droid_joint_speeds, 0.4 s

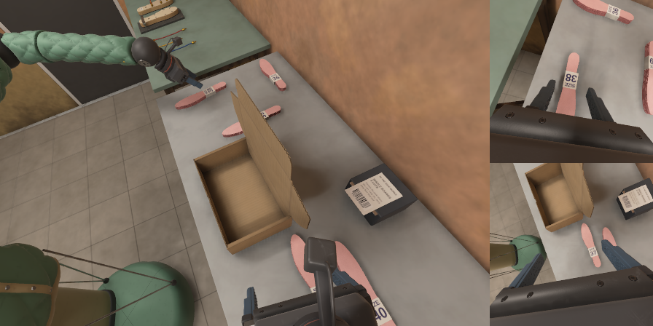R joints 93 43 -76 104 -70 80 -29, 754 -77 284, -2 47 -88, 100 3 0, 110. L joints 82 100 -89 118 -115 55 43, 614 701 85, 55 16 -82, 28 -96 0, 60. Torso joints 561. Base. Camera 731 -95 658, -1 54 -84, 97 -20 -13

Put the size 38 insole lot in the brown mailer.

[0.00, 0.00, 0.00, 0.00, 0.00, 0.00, 0.00, 0.00, -0.02, -0.02, -0.02, -0.02, -0.02, -0.03, 0.01, 0.46, 0.000, 0.000, 0.000, 0.000]
